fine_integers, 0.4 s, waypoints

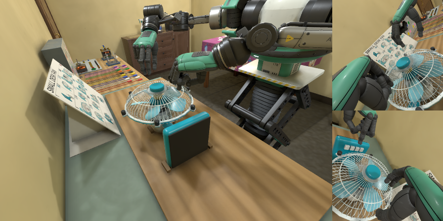R 545 -170 1052, 12 11 -99, 71 68 17, 61, tips 15 9 124, 24 85 126, 6 85 126, -10 41 64, -22 40 58. L 541 21 1045, 22 -35 -91, -60 69 -41, 0, tips 21 -44 81, 18 -48 125, 6 -44 75, -10 -40 66, -22 -39 60. Base. Camera 762 363 1246, -36 -74 -57, -87 49 -9
54534,-16972,105211,12055,28151,2313,6114,1528,861,12419,2420,8492,12571,644,8458,12568,-986,4057,6421,-2200,3988,5793,54104,2141,104460,-10238,28033,-6325,0,2137,-4411,8056,1766,-4774,12456,600,-4352,7455,-964,-4008,6582,-2221,-3883,5961,0,0,0

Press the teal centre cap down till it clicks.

51514,-27850,104489,10816,28432,3357,6189,1584,792,12417,2418,8512,12571,640,8390,12567,-988,4072,6595,-2096,3978,5912,56535,-7122,104049,-9881,27373,-8639,0,2046,-4379,8072,1727,-4756,12435,601,-4398,7407,-1027,-4047,6671,-2220,-3884,5953,-32,-4,0
